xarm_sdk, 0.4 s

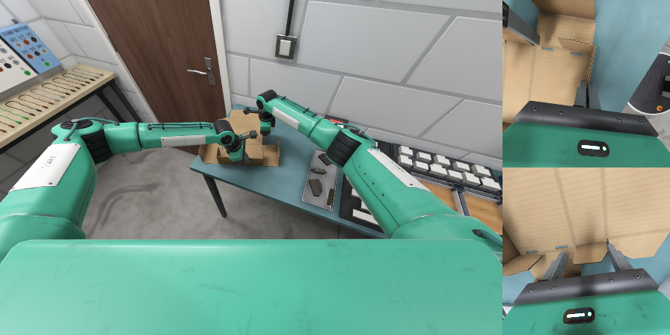R 740 -67 41, 1 0 -100, 100 -5 1, 80. L 581 17 53, 9 -39 -91, -99 4 -12, 3. Base. Head 0 56. Camera 127 0 670, 56 0 -83, 0 -100 0
right.set_servo_cartesian([740.3, -67.3, 41.3, 179.5, 0.1, 87.2])
right.set_gripper_position(621)
left.set_servo_cartesian([581.5, 17.3, 53.1, -172.5, -22.6, -95.4])
left.set_gripper_position(21)
base.move(0.0, 0.0, 0.0)
head.move(-0.1, 56.0)

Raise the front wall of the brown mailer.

right.set_servo_cartesian([717.3, -65.8, 59.9, 181.2, 0.3, 87.7])
right.set_gripper_position(614)
left.set_servo_cartesian([587.3, 16.9, 50.8, -180.1, -23.1, -91.4])
left.set_gripper_position(0)
head.move(-0.1, 56.1)
